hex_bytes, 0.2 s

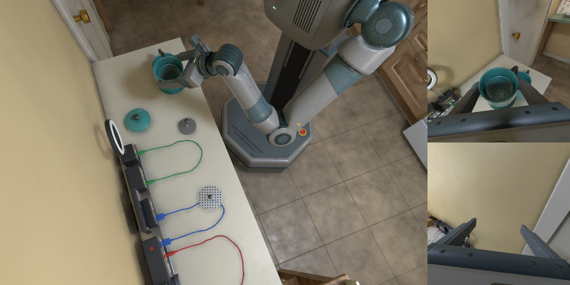R -301 485 729, -63 29 -72, -75 1 66, 128. L -148 854 573, -73 62 28, 36 0 93, 96. Base. Camera 1917, 0 94 35, 100 -1 0

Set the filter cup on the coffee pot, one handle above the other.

8008008008008008000008748FA8A0800800800500800800800
